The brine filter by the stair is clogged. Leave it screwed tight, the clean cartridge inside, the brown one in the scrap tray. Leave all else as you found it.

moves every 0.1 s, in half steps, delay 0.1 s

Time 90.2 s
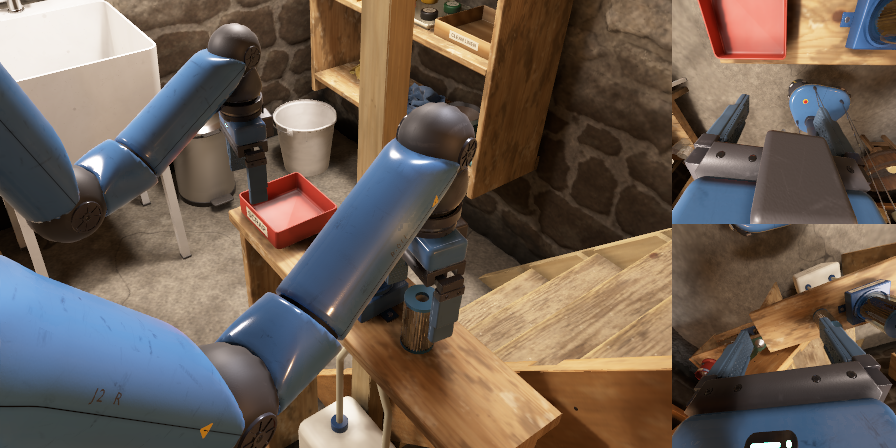C538 R526640384500600500458500591094e478606325 L465652466500600500542500409094e418617406

hold
B500503500
B499511500
B497522500
B495532500
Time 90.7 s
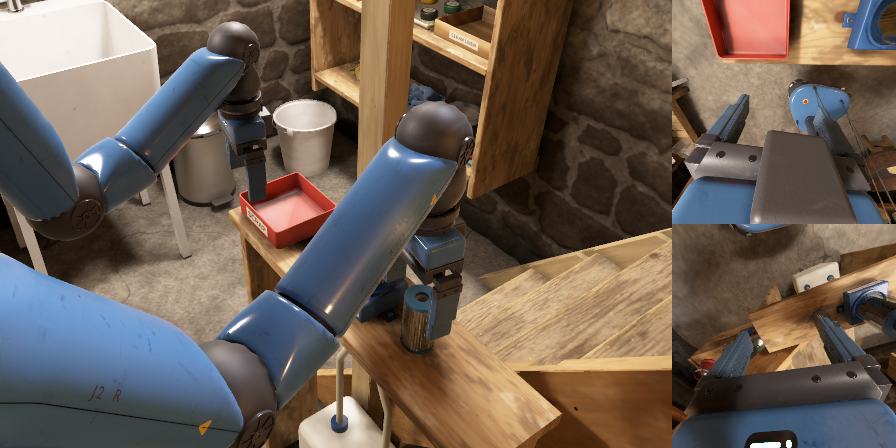C538 R525640386500600501458499591094e477606327 L465652468500600501542501409094e417617408

B495540500
B495544499
B494545499
B494542500
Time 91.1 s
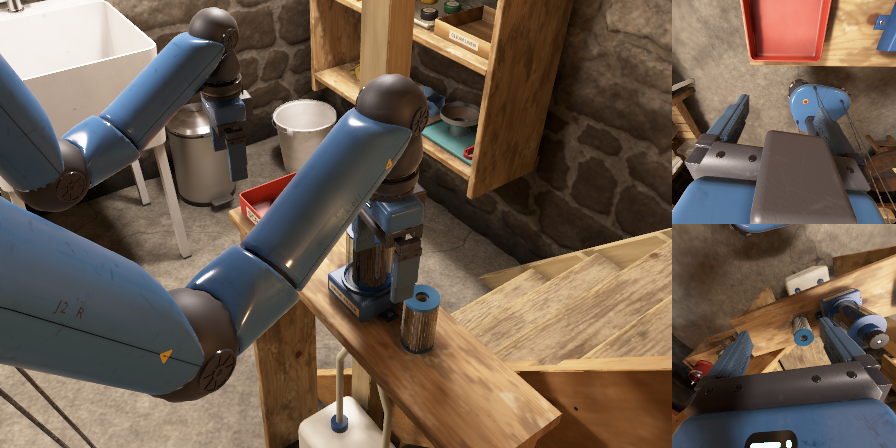C538 R515640402500600500458500591094e468606341 L454652485500600500542500409094e409617422

R503500494 B495537500
B497529499
B498520499
B499509500
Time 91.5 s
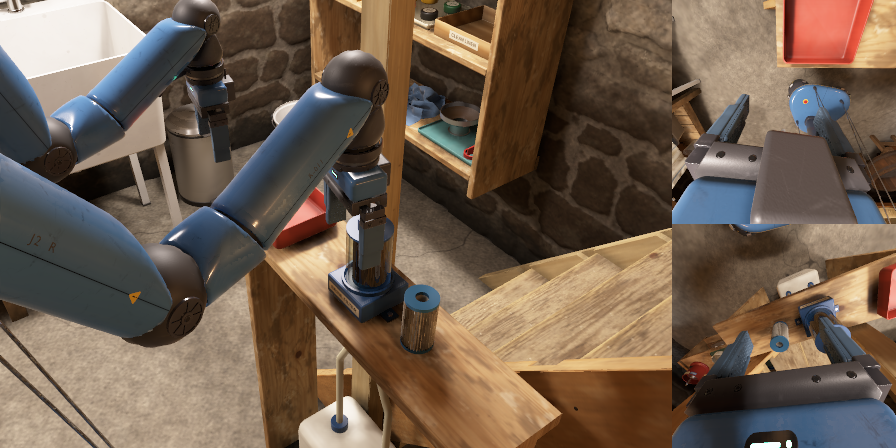C538 R507640415500600500458500591094e459606355 L446652498500600500542500409094e400617436

hold
hold
hold
hold
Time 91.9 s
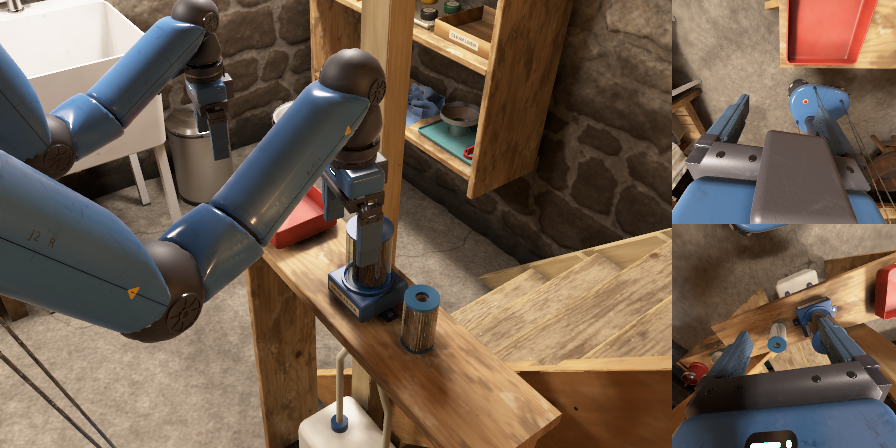C538 R507640416500600500458500591094e458606357 L446652498500600500542500409094e398617438

hold
hold
hold
hold
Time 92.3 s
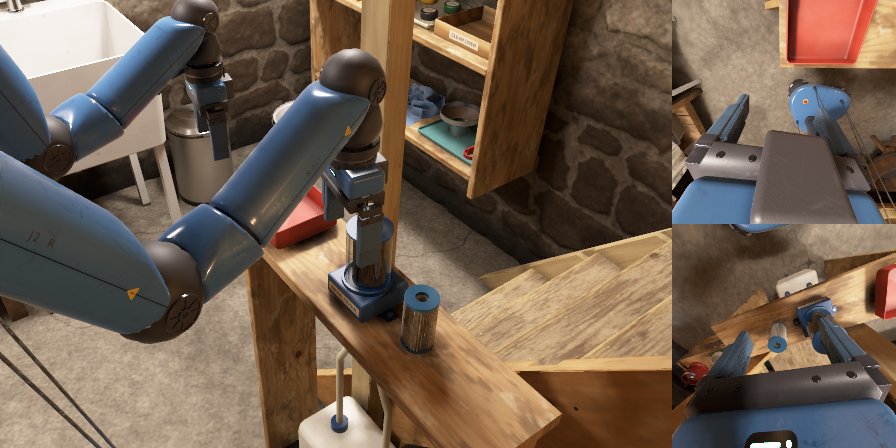C538 R506640416500600500458500591094e458606357 L446652499500600500542500409094e398617438

hold
R504500511500504500460 L510498487503502494472
R509502530500508500500 L520498477504506488500
R515502557500516500500 L532496465505512483500
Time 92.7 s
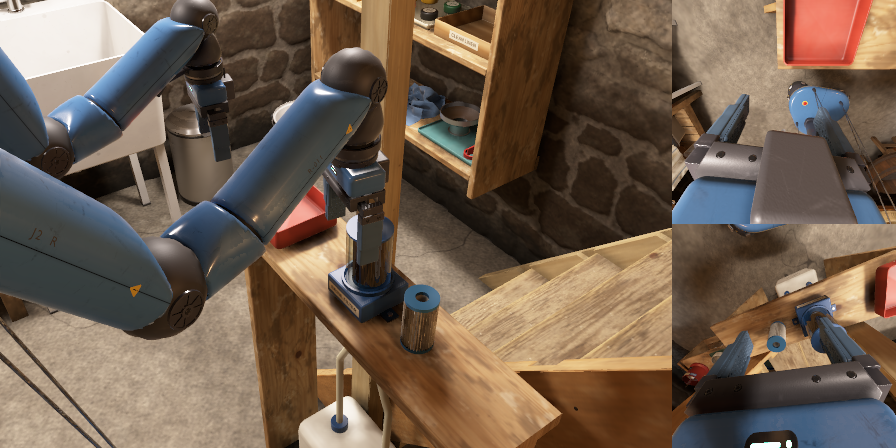C538 R507640418500600500460500592094e459606358 L448652497503600502541500409094e398617438

R521504581500522500500 L544496457506514475500
R525510593500526500500 L549496449509516471500
R525516591500526500500 L549496447509516471500
R520526572500520498500 L550494445507516473500
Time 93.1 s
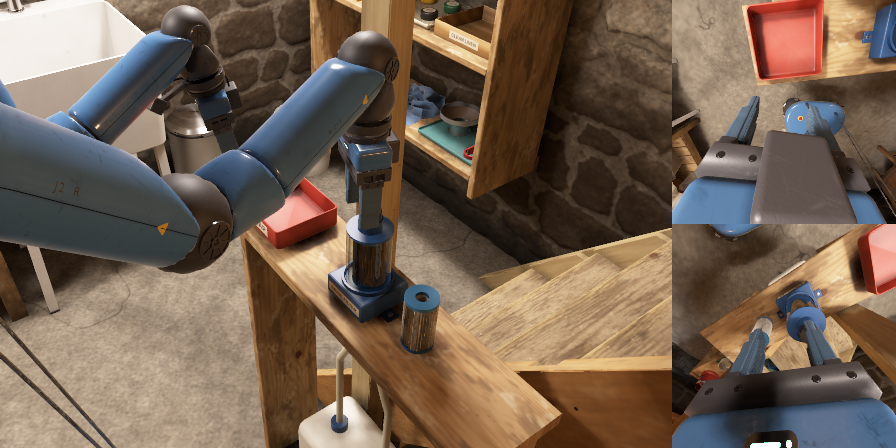C538 R512642435499600499477500597054e464596370 L457651487522597506530499405066e393619430

R513538547502514498500 L548492445507516473500
R507540521 L537494458506512477500
R501532506 L525496472505508485500
R500518500 L513496484503504492500
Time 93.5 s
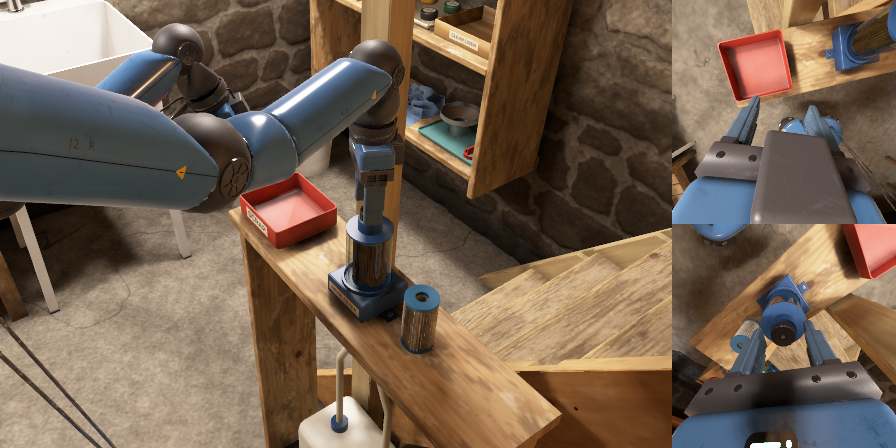C538 R514650444500600500485500599054e469584379 L467650477539592508520500402066e387621422

hold
hold
hold
hold
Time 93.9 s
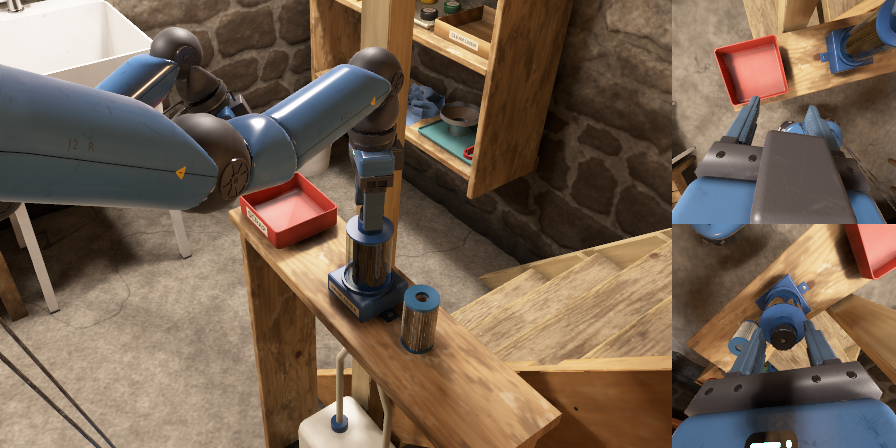C538 R514651444500600500485500599054e469584379 L467650475541591508519500402066e386621421

L500500500
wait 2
R504500499500500500460
R507500497500500500460
R507500497500500500460
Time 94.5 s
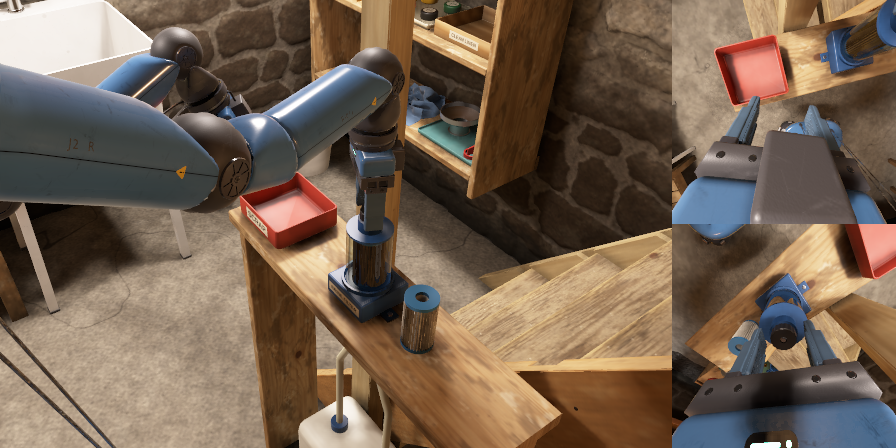C538 R515651444500600500485500599054e469584379 L468650476541591508519500402066e386621421

hold
R500500500500500500460
R500500500500494500463
R500498500500454500500
